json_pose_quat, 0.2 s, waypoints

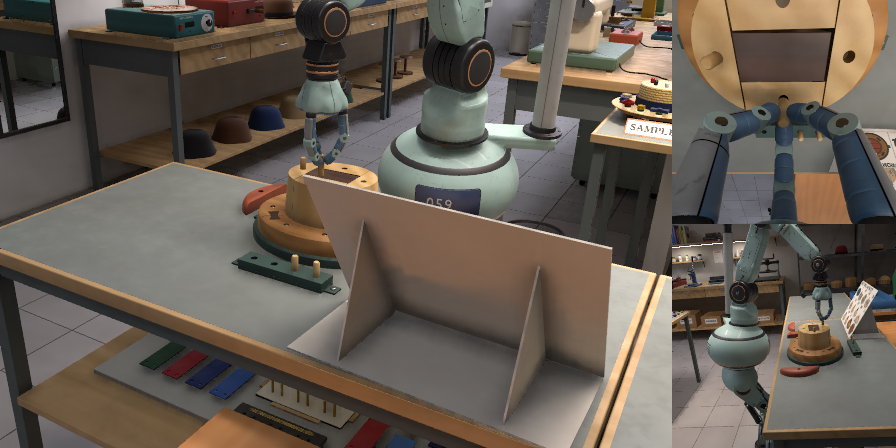R 302 -251 183, 0 0 -100, 79 62 0, 8, tips 0 -13 146, 10 6 146, -10 6 147. Base. Camera 1563 -50 591, -91 -12 -39, -14 99 2
{"arm": {"position": [0.302, -0.251, 0.183], "rotation": [0.002, -0.437, -0.899, -0.002], "gripper": 0.008, "thumb": [0.000, -0.013, 0.146], "index": [0.010, 0.006, 0.146], "middle": [-0.010, 0.006, 0.147]}, "base": [0.000, 0.000, 0.000]}

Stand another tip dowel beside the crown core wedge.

{"arm": {"position": [0.304, -0.251, 0.181], "rotation": [-0.005, -0.437, -0.899, -0.001], "gripper": 0.000, "thumb": [0.000, -0.007, 0.144], "index": [0.003, 0.001, 0.143], "middle": [-0.003, 0.002, 0.143]}}
